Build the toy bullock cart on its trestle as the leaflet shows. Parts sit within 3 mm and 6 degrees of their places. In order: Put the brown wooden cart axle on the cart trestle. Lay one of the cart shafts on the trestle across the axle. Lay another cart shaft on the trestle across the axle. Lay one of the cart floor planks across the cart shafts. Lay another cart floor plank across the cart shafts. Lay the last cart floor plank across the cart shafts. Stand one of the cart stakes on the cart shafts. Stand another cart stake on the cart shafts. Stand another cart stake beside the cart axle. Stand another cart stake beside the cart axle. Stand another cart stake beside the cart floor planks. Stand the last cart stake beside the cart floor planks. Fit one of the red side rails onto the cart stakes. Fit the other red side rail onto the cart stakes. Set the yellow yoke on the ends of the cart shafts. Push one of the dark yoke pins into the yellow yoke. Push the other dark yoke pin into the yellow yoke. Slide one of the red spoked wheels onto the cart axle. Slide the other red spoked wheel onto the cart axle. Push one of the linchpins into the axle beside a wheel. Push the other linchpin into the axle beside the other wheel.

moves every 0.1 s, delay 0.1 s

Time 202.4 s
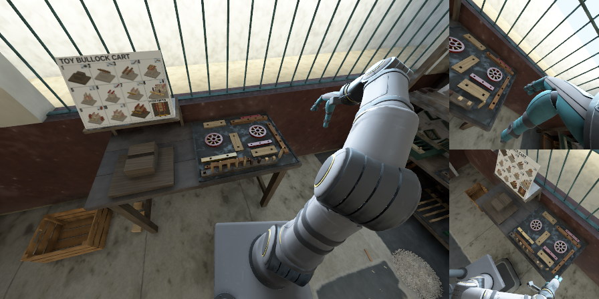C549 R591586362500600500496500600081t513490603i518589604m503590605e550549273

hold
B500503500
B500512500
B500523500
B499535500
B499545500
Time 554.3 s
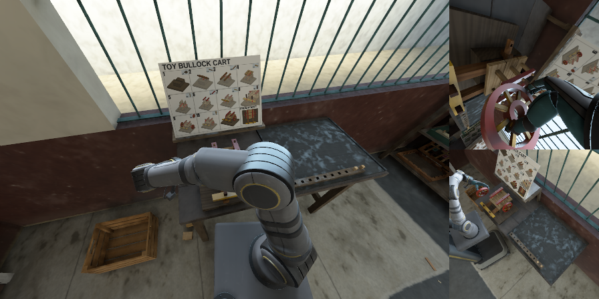C549 R487612323596527507484532593068t513502604i518583605m504582605e514554277

R439530499493492489500e442544508
R440530500493492489500e442547494
R441531501494492490500e444552485
R444534504494493490500e449560483
R457540513495493491500e460562490
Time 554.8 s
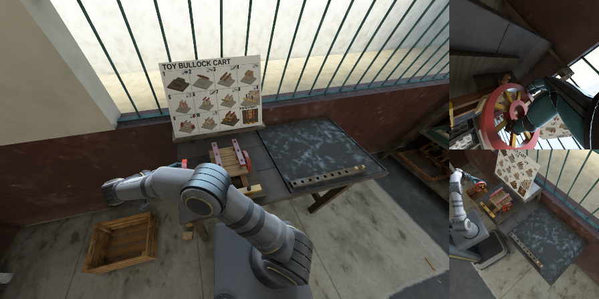C549 R457626323598510517480546587068t513502604i518583605m504582605e489574281

R476546523495493492500
R502546533
R523542538
R535534537
R536528532
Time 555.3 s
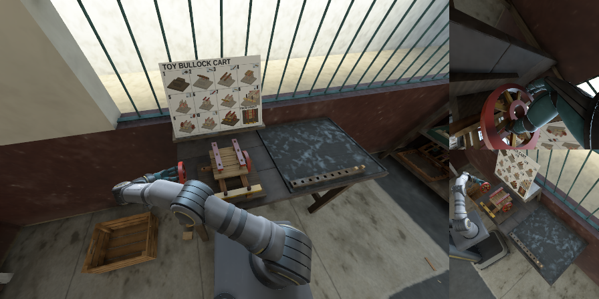C549 R453645335597503523479552583068t513502604i518583605m504582605e479593281

R529520524
R522514518
R513508510
hold
hold
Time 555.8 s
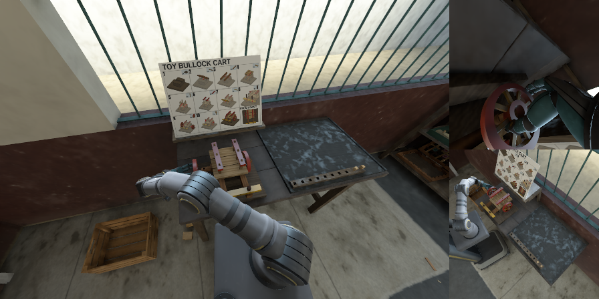C549 R463653344597503523479552583068t513502604i518583605m504582605e482591287

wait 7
R501499501
hold
R502499501
hold
hold
hold
R504500501500499499500
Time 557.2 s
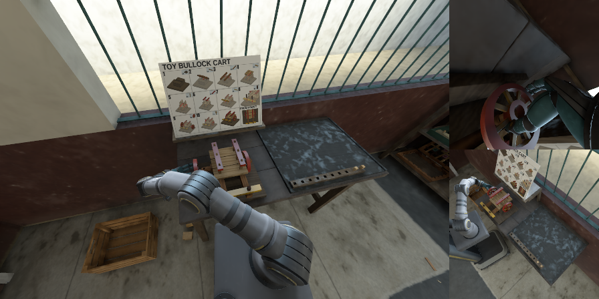C549 R463653344597503523479552583068t513502604i518583605m504582605e483591287

R508501501500499498500
R509501501
R508500501
R508499502
R510500502
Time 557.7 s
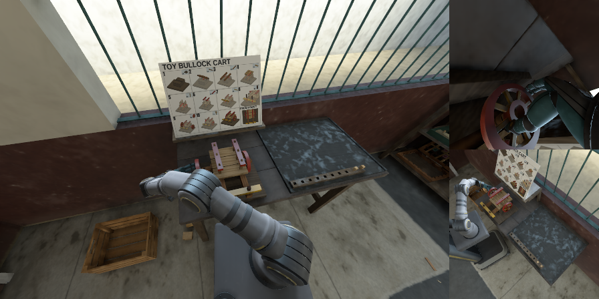C549 R466653344597501524479552583068t513502604i518583605m504582605e483589287

R508500502
hold
hold
hold
R505499501
R510499502
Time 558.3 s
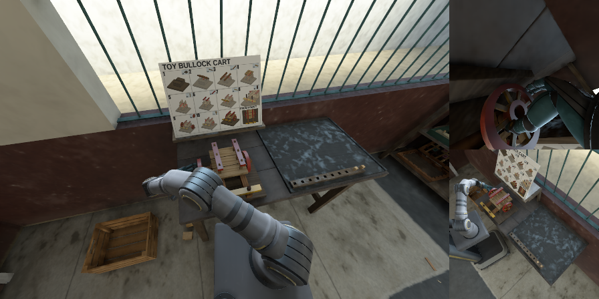C549 R468653345597501524479552583068t513502604i518583605m504582605e484588288

R514499503
R515499504
R514499504
R514500504
R513500503
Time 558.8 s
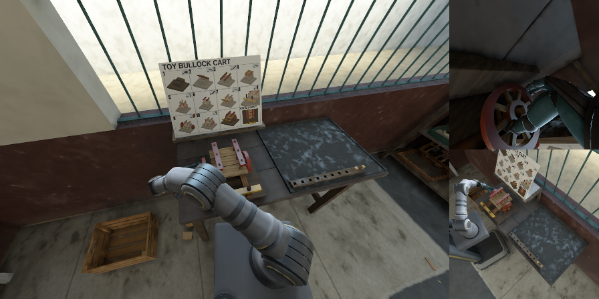C549 R474653346597501524479552583068t513502604i518583605m504582605e486585288

R511500502
R508499502
R505499501
R503499501
hold
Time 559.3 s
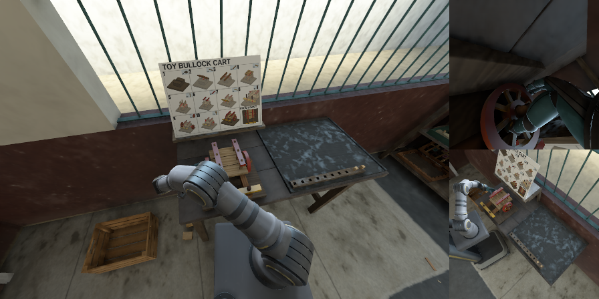C549 R477653347597501524479552583068t513502604i518583605m504582605e488582289

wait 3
Rt500508500i500494501m500497500
Rt500499500i500499500m500499500
Ri500501500m500501500
Rt500498500i500501500m500502500
Rt500498500i500502500m500503500
R500500500t500498500i500502500m500503500
R491500498t500489499i500505499m500506500
R482499496i500503500
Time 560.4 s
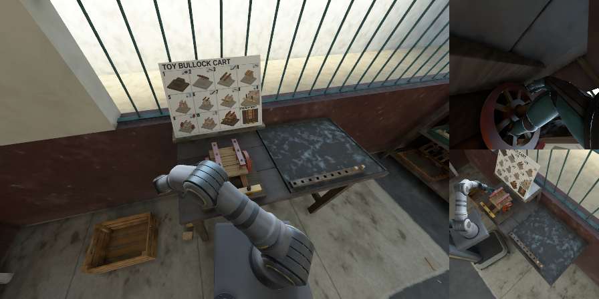C549 R477653347597501524479552583076t513498604i518587604m504586605e488582289

R474498494m500503500
R474495494
R481481495
R489466497t500501500
R497454499
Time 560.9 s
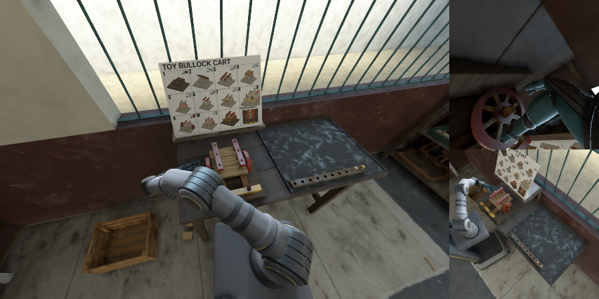C549 R468651344597501524479553582081t513489603i518590604m504590605e485587287

R500452500
R501456501
R501463501
R501477501
R501489500
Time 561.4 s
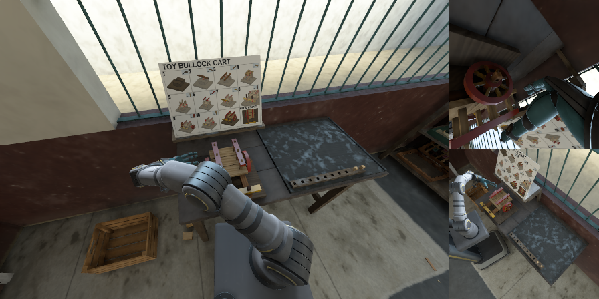C549 R467630344597502524479552582081t513490603i518590604m504590605e489577284

hold
hold
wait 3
Ri499499500m500493500
Ri498499500m500474495
Ri496500500m500455478
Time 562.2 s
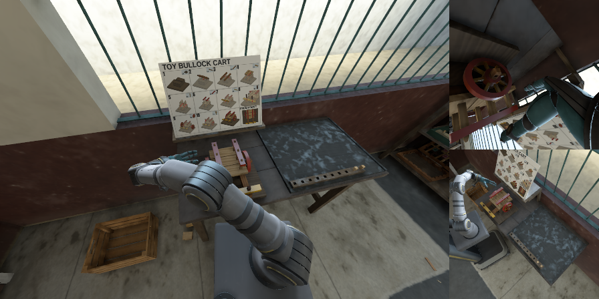C549 R467629344597501524479552583081t513490603i517589604m504586605e489576284

Rm501455461
Ri497500500m502472463
hold
hold
Rm500499497
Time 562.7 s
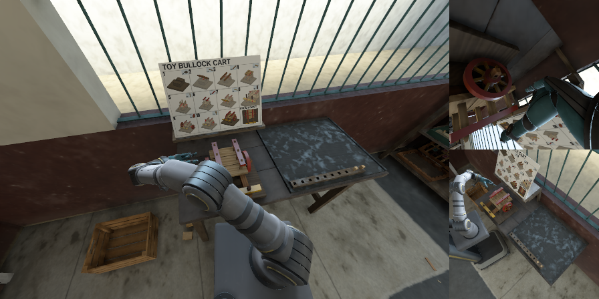C549 R467629344597501524479552583061t513490603i513589604m505537564e489576284

hold
Rm500500499
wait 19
R502497500500500501500t500501501
R504485499501500504500t500511501i500494501
R510471498503501508500t500517501i500489501
R522461504505503512500i500489501
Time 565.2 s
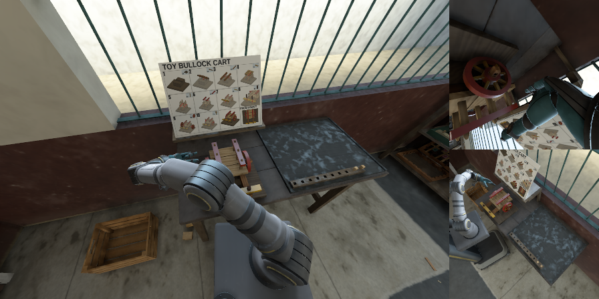C549 R467628344597503524478552583058t513492604i513588604m505536562e490574283

R535460513506504516500t500512500i500488500
R545470524507505518500i500487500
R551481531507505519500t500506500i500488500
R554490534506505520500t500505500i500495500
R556493534506505521500i500497500
